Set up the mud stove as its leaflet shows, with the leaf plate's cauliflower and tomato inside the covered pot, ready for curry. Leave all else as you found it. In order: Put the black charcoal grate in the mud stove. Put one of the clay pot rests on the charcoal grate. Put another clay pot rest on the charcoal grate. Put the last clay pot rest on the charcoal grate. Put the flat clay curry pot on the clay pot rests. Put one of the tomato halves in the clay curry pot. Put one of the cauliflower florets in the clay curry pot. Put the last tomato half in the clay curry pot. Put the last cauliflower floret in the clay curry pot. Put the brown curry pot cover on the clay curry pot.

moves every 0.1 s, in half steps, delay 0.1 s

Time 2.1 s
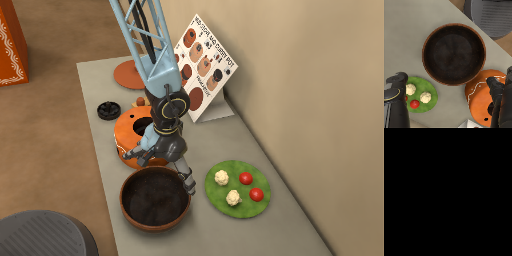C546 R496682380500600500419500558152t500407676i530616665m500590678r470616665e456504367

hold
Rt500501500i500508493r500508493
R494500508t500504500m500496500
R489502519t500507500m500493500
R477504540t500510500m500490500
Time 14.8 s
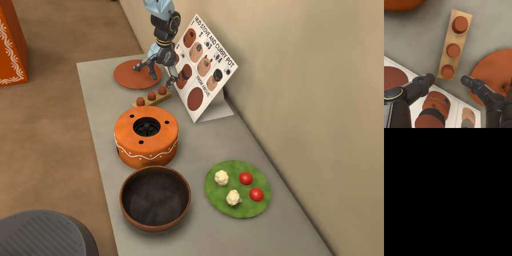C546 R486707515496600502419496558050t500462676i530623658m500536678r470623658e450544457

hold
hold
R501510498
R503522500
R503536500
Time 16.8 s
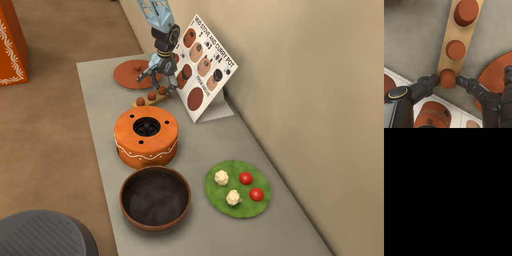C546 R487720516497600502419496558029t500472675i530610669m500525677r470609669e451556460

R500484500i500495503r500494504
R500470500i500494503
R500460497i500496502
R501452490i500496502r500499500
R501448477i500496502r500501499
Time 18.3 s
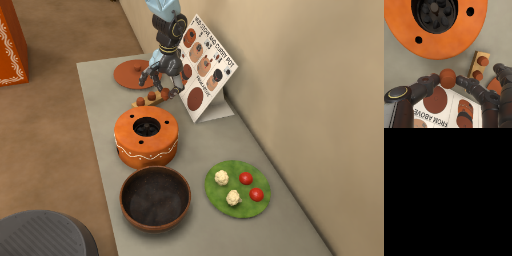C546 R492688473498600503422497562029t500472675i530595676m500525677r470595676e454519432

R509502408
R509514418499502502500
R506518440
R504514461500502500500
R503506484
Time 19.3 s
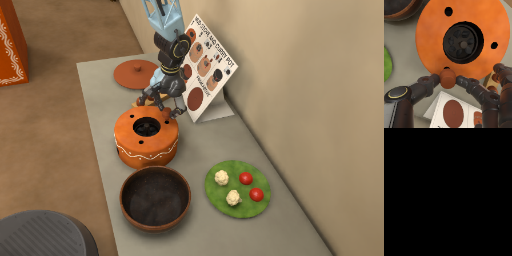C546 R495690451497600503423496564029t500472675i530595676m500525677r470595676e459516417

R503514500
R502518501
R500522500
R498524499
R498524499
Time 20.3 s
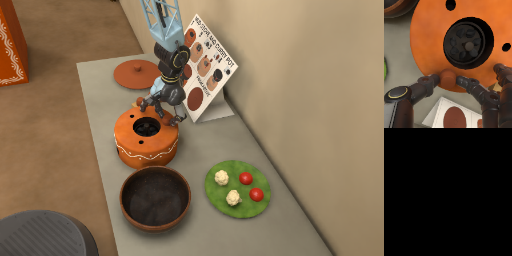C546 R495699451498600502423497564029t500472675i530595676m500525677r470595676e462523420

hold
Rt500508498i500499500m500488497
Rt500503499m500496499
R500498500t500499500i500501500m500501500
Ri500501500
Rt500499500m500501500
Rt500499500
Rt500497500m500503500
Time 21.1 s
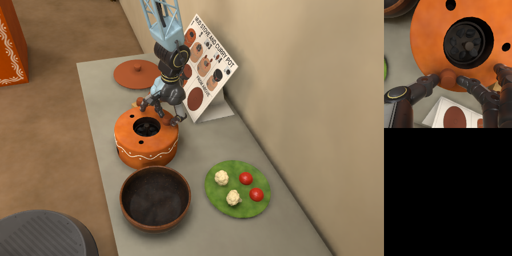C546 R495699451498600502423497564033t500471675i530596676m500527677r470595676e462523420

Rt500492500i500509495m500508500r500510495
Ri500517490m500508500r500519489
Ri500523486r500520488
Ri500519488r500519487
Ri500513490m500501501r500513491
R500492500r500509493
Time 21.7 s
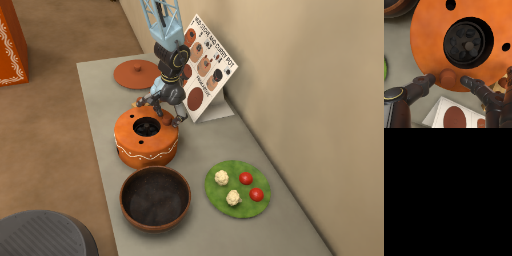C546 R495699451498600502423497564048t500463676i530618663m500535677r470615664e462523420

R499482502i500505496
R498468506
R495458512r500501499
R490452528499502502500
R484456547e468470528
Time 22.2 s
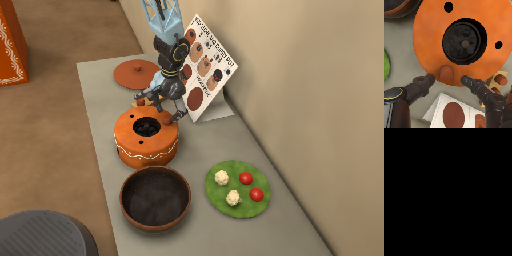C546 R495693452498600502423497564049t500463675i530624658m500535678r470624657e459518419

R477474567500502500500
R473496579
R472520586500502500500
R472536589
R471544591500502500500
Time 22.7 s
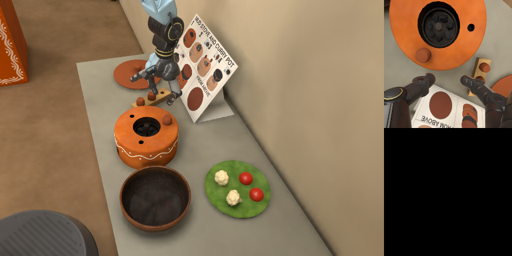C546 R489688470498600502425497566049t500463675i530625657m500535678r470624657e453516431

R469546589
R469548589501502498500
R471548588503502500500
R473544582503502500500
R476538572500502500500
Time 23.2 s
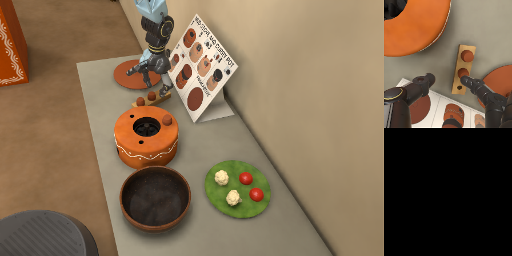C546 R480701494497600502426497567049t500463675i530625657m500535678r470624657e449529449

R482528553
R489518532
R496506515
hold
R500500500
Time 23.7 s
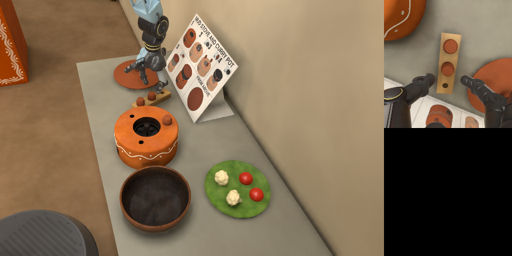C546 R476708506497600502427497568049t500463675i530625657m500535678r470624657e446537459

hold
hold
R500510500
R498522499
R498538499
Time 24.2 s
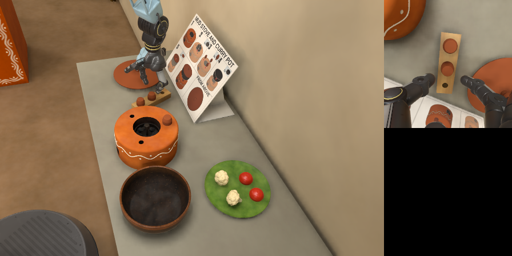C546 R476708506497600502427497568049t500463675i530625657m500535678r470624657e446538459

R500546500
R498542499
R500532500t500501501m500498500
R498522499501500498500t500505501m500494500
R500512500t500508500m500491500
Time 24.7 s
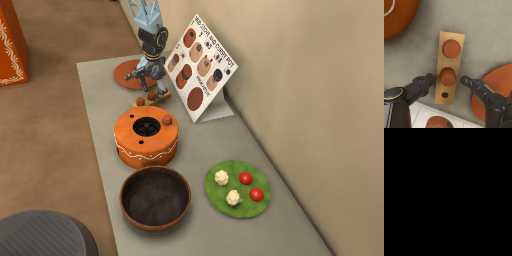C546 R476719506497600502427497568049t500463676i530625657m500535678r470624657e448546461

R499506502t500511500m500489500
Rt500506500m500495500
Rt500505500m500495500
Rt500503499i500499501m500495498
R500500500t500507497i500496504m500488496r500494505
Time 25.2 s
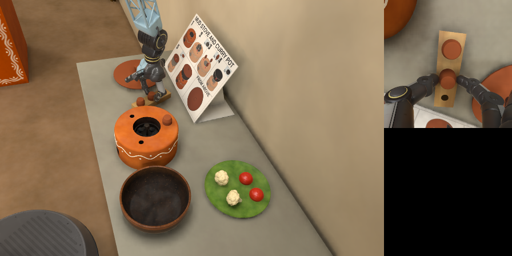C546 R476720506498600502427497568032t500471676i530625657m500526679r470624657e448548461

Rt500511496i500493506m500482493r500493506
Rt500512496i500492507m500482494r500493506
Ri500490508m500482494r500492506
R500498500i500492506r500492506
R500492500r500492506
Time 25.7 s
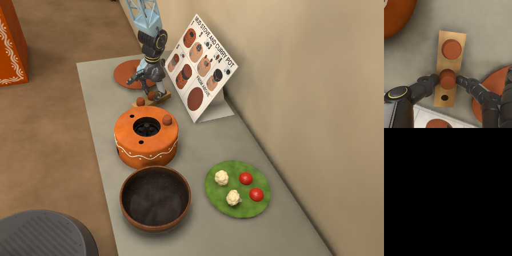C546 R476720506498600502427497568030t500471676i530614666m500525678r470615665e448548461

R500484500i500495503r500492505
R500472500r500492505e491474498
R500460497r500492505e491466495
R498450490i500496503r500492504e492454488
R494446479i500494503
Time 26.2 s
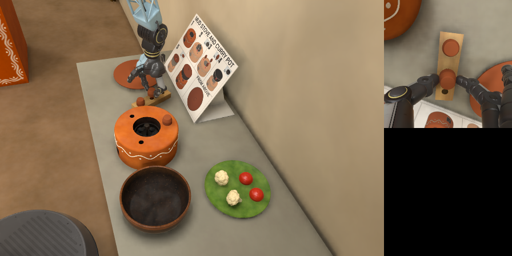C546 R476713506498600502427497568030t500471676i530608670m500525678r470604672e447543461

R488444458
R482444438499498502500i500499500r500496502
R479442420499496502500i500497501r500496502
R477442413500496500500i500495502
R474444410500496500500
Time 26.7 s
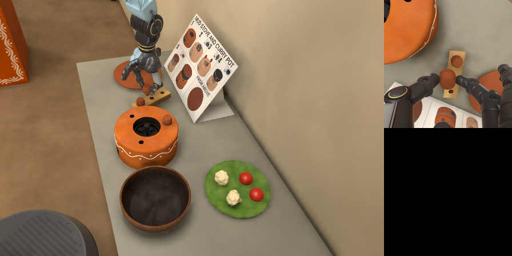C546 R472698491498600502425497567030t500471676i530602673m500525678r470596676e445526452

R474446410499496502500i500495502
R477456410
R475470411499498502500
R477492415499496502500
R479508425499496502500
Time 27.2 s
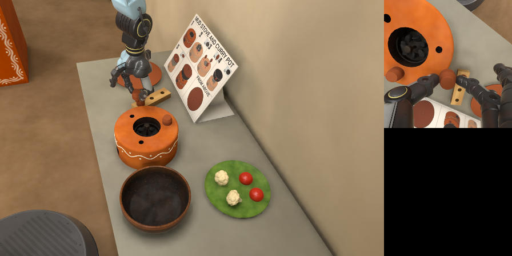C546 R465687464498600503423497564030t500471676i530596676m500525678r470595676e444508435

R485516443
R490516465
R494510485
R498502496
hold
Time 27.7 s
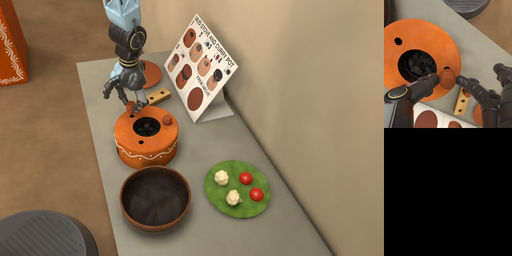C546 R462690456497600502423496563030t500471676i530596676m500525678r470595676e447509432

hold
R500504500
R500508500
R500514500
R500518500
R500522500
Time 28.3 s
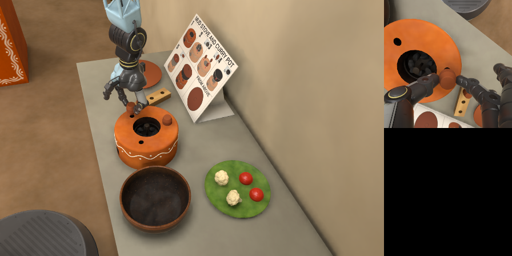C546 R462692456497600502423496563030t500471676i530596676m500525678r470595676e447510433

R500524500
R500522500
R500520500
R498516499
R498510499
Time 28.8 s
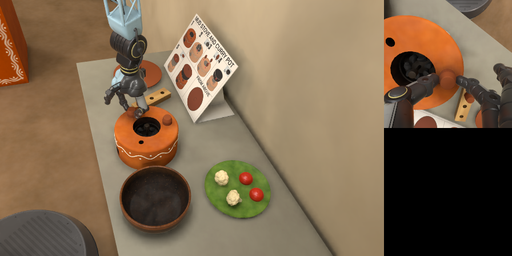C546 R462698456497600502423497563030t500471676i530596676m500525678r470595676e450515436

R500504500
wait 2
Rt500506498m500491497
R500498500t500499500m500499500
Rm500501500
Rt500499500
Rm500501500
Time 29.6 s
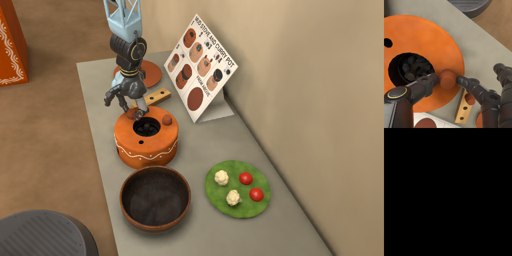C546 R462699456497600502423497563033t500470676i530596676m500526678r470595676e450516436

Rt500499500
Rt500495500i500502499m500505500r500502499
Rt500490500i500514492m500509500r500515492
Rt500492500i500517491m500508500r500517491
Rt500496500i500516490r500516490
R500498500i500514490r500514490
R500492500i500513490r500512491
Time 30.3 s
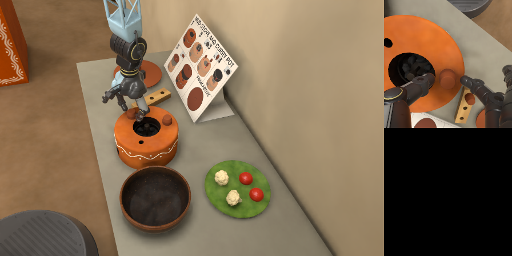C546 R462699456497600502423497563050t500462676i530611668m500535678r470611668e450516436

R500486500r500511491
R500474503
R501464511500498500500i500503498
R502462528
R504468548500498500500r500503497
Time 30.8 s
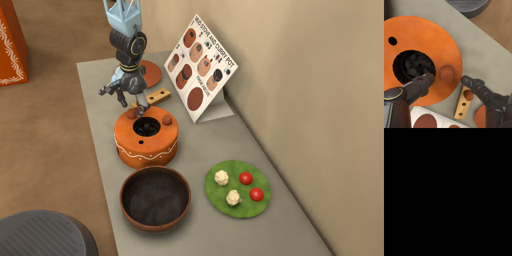C546 R462694457497600502422497563050t500462676i530624657m500536678r470621661e448512434

R505482569r500503497e477496530
R506496583500496500500e480510543
R506514586r500503497
R507528582500496500500r500503497
R506546573500496500500r500503497
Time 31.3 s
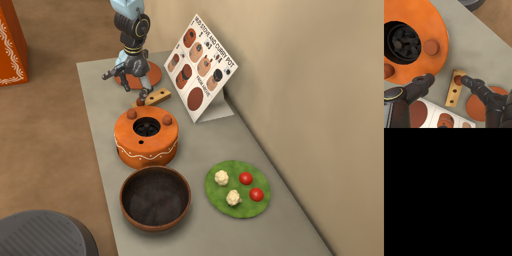C546 R464691475497600502421497561050t500462676i530625657m500536678r470619662e443512442

R506558570500496500500r500503497
R504560561
R503552552501496498500
R504538535
R502524523r500506495
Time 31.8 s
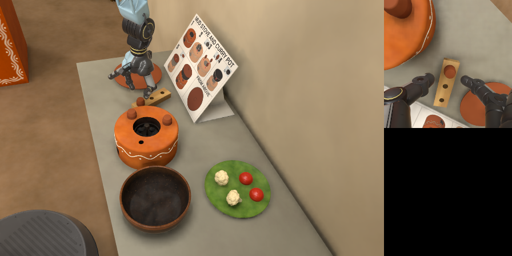C546 R465705493497600501419497558050t500462676i530625657m500536678r470616665e444528455

hold
R500502503
Rr500505496
Rr500505496
R500502500r500505496
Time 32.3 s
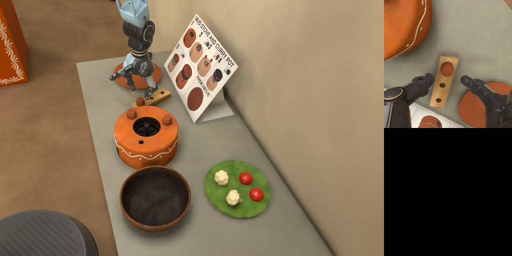C546 R465708496497600502418497558050t500462676i530625657m500536678r470619662e444531457

R500510500r500504496
R500522500r500503497
R500536500
R500544500
R498540499
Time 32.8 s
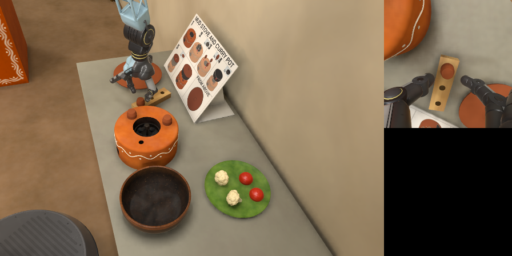C546 R465712496497600502418497558050t500462676i530625657m500536678r470624657e445535458

R498530499t500502500m500498500
R500520500t500505500m500494500
R500512500t500509500m500491500
R500506500t500511500m500489500
Rt500502499m500497499
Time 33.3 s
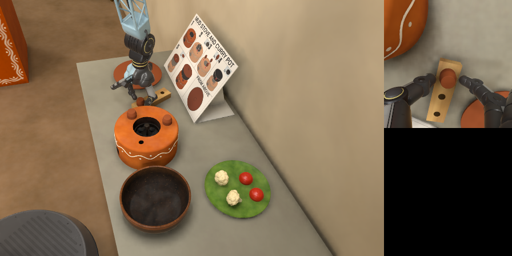C546 R465720496497600502418497558042t500465676i530625657m500531678r470624657e447542460

Rt500506499i500498502m500491498r500497503
Rt500508497i500494505m500486495r500493506
Rt500512497i500492507m500483495
Ri500492507r500492506
Rt500512497i500492506m500484495r500492506
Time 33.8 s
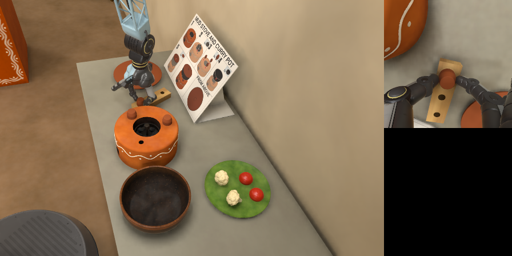C546 R465720496497600502418497558030t500471675i530620661m500524677r470619662e447542460

Ri500492506r500492506
R500498500i500492505r500492505
R500492500i500492505r500492505
R500484500i500493504r500492505
R500470500i500493504r500492505
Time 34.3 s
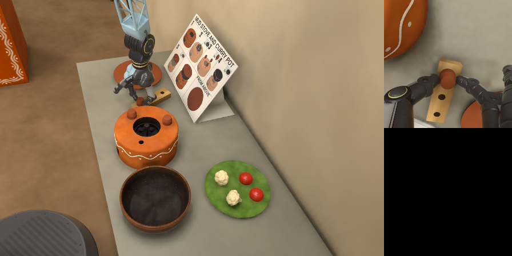C546 R465720496497600502418497558030t500472675i530608670m500525678r470608670e447542460

R500458500i500493504r500492504
R501448493
R501442480i500495502
R504436459i500497501r500496501
R508432441499498502500
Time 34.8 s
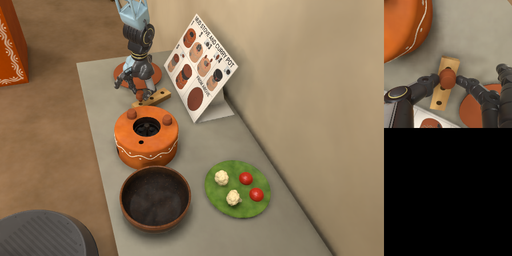C546 R465708494498600502418497558030t500472675i530599675m500525678r470598675e445531456

R511428428i500497501e501430440
R512428421499496502500
R509430418
R508436416500498500500
R512452411500498500500
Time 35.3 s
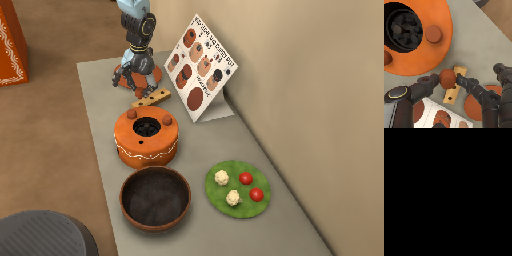C546 R468689475497600502417497556030t500472675i530595676m500525678r470594676e445512440

R513468404499498502500
R514486397499498502500
R515496392499498502500
R514506394499498502500
R512514398
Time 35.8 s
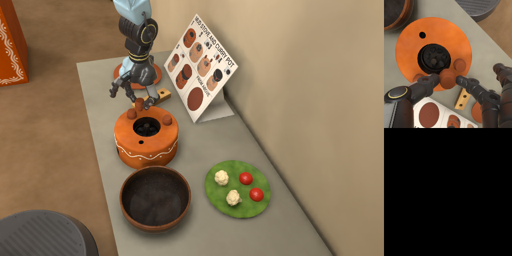C546 R471682449497600502416497554030t500472675i530595676m500525678r470594676e448503420

R511526410500498500500
R508534423
R507532445
R503522469
R502510486498498499500
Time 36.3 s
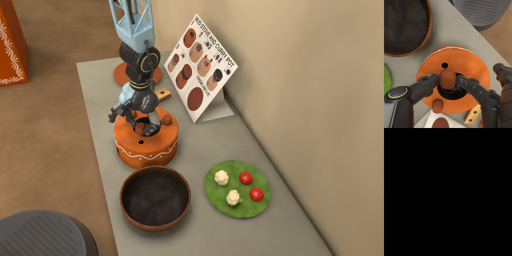C546 R474689426497600502415496553030t500472675i530595676m500525678r470594676e457508406

hold
hold
hold
R499504502
R499508502
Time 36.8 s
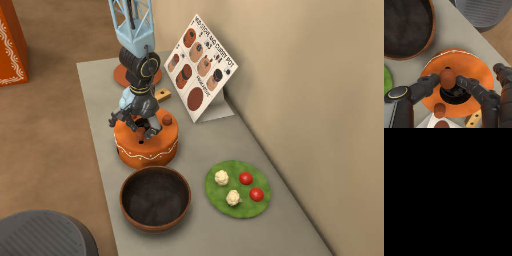C546 R474690425497600502415497552030t500472675i530595676m500525678r470594676e457508407

R499514502
R500518503
R500520503502500501500
R499522502
R498522499
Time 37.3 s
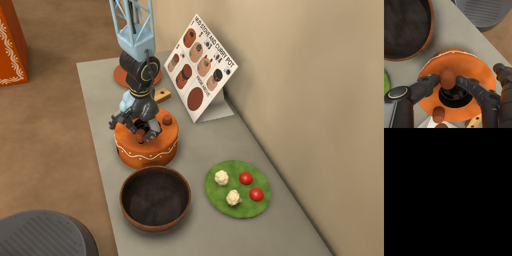C546 R474694426497600502415496552030t500472675i530595676m500525678r470594676e459511408

R500520500
R500516500
R498510499
R500504500
hold
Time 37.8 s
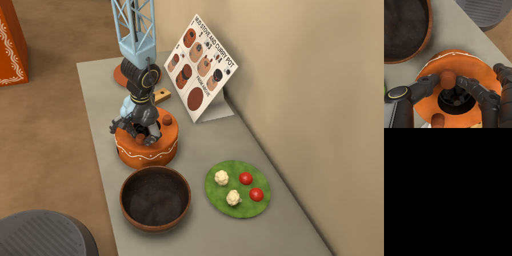C546 R474699425496600502415496552030t500472675i530595676m500525678r470594676e461516410

hold
Rt500508498m500487496
R500498500t500503499m500496499
Rt500499500m500501500
hold
Rt500499500
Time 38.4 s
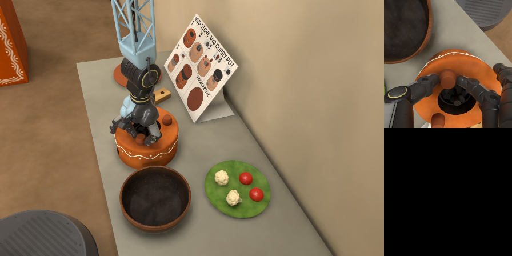C546 R474699425497600502415496552033t500470676i530595676m500527678r470594676e461516410

Rt500499500m500501500
Rt500497500i500502499m500503500r500502499
Rt500492500i500511494m500508500r500511495
Rt500492500i500517491m500508500r500516491
Rt500494500i500517490r500521488
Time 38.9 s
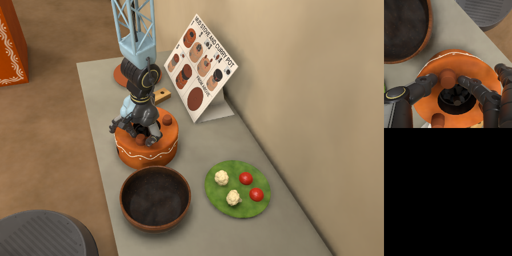C546 R474699425497600502415496552042t500466676i530600673m500531678r470600674e461516410

Rt500498500i500515490r500519487
R500496500i500514490r500514490
R500484500r500508493
R500470500i500507494r500505496
R498464499
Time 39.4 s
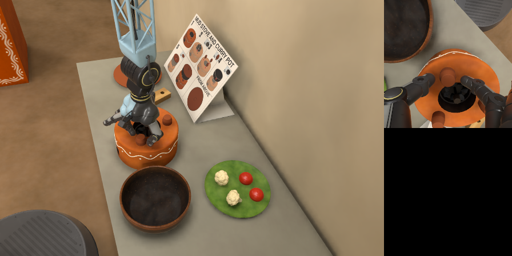C546 R474697425497600502415496552050t500462676i530623659m500535678r470622659e461514409

R498468499
R499482502
hold
hold
hold
Rt500496502i500498502m500504501r500498502
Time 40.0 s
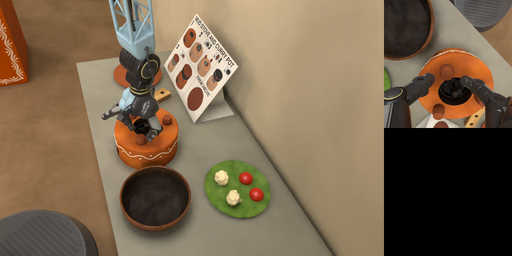C546 R474691426497600502415496552050t500462676i530624657m500535678r470625657e458509407

Rt500483505i500490508m500517504r500490508
Rt500467505i500478516m500537504r500477516
Rt500454501i500472518m500542501r500475517
Rt500461497i500475514m500539496r500476513
Rt500474495i500484508m500524495r500484508
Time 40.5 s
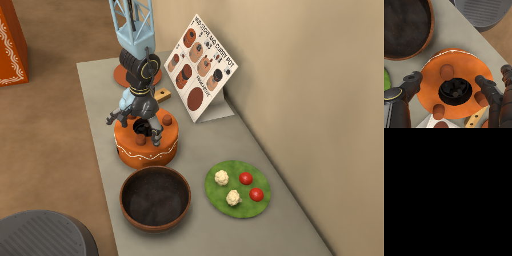C546 R474691425497600502415496552122t500428682i530602673m500573682r470603673e458509407

Rt500485495
hold
Rt500496498m500501499
R504500493502500501500t500502499i500496500m500496500r500496500
R511500483502502504500t500507500i500492500m500493500r500492500
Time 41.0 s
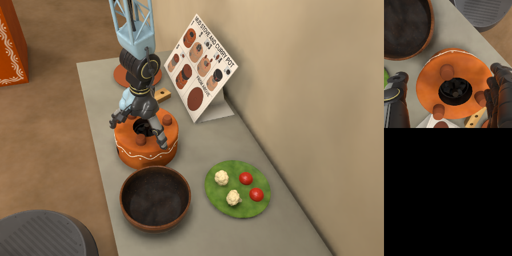C546 R474691425497600502415496552152t500408676i530591678m500590678r470591678e458509407

R519498471505502509500t500509500i500490500m500490500r500490500e518508432
R524498462508502512500t500510500i500489500m500490500r500490500e523514404
R526498457508502512500t500509499i500490499m500489499r500490499e524520387
R529498454510504513500t500508499i500489499m500489499r500490499e522524380
R528500451511504515500t500507500i500489500m500489500r500490500
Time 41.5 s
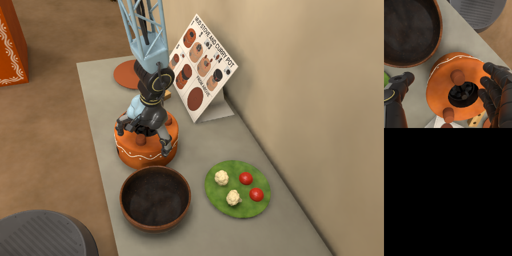C546 R480691417488599507416486553130t500421676i530575678m500574678r470575678e462512388

R530500449511504515500t500506500i500489500m500489500r500490500
R532500446511504515500t500507500i500489500m500489500r500489500
R539498441513504516500t500508499i500489500m500488500r500489500
R543498434515504520500t500508499i500488500m500489500r500489500
R545498425516504521500t500509499i500488500m500488500r500488500
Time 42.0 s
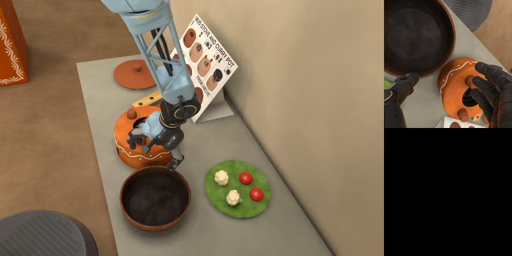C546 R489690403474595518422469554103t500431676i530559678m500558678r470560678e466521358

R550500419518506523500t500509500i500488500m500488500r500488500
R551500418518506525500t500510500i500488500m500488500r500488500
R552502416518506525500t500511500i500488500m500488500r500488500
R551508418518506523500t500511500i500488500m500488500r500488500
R548514421518506523500t500510500i500495500m500495500r500490500
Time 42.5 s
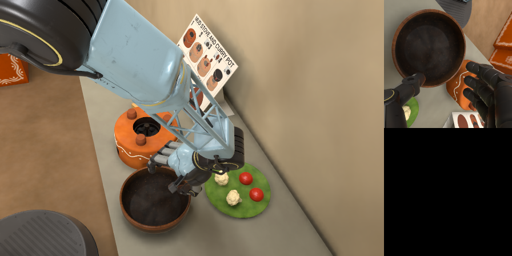C546 R502690381456583534434444550074t500444676i530541678m500541678r470542678e466540331

R543524427518504523500t500511500i500495500m500495500r500495500
R538536436516504521500t500511500i500497500r500496500
R530536452513504516500t500512500r500498500
R520528470508502512500t500501500i500499500m500499500
R509516486t500504499i500497499m500497499r500497499
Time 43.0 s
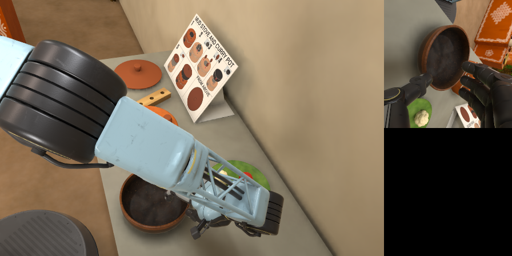C546 R512696364444568547447427543053t500458676i530534678m500535678r470534678e468567321

R503508497t500502500i500499500m500499500r500500499
R500500500500500500500t500505500r500501500
R499500502i500501501m500501501r500501501
Ri500499500m500499500r500499500
Rt500506498i500496499m500496499r500496499
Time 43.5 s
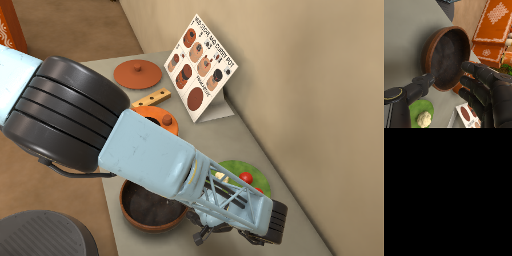C546 R513698363443567548449425542048t500462676i530534678m500534678r470534678e469572322

R500502500t500501500i500500499m500499500r500499500
R498514499i500501500m500501500r500501500
R498528499
R498546499
R497558497
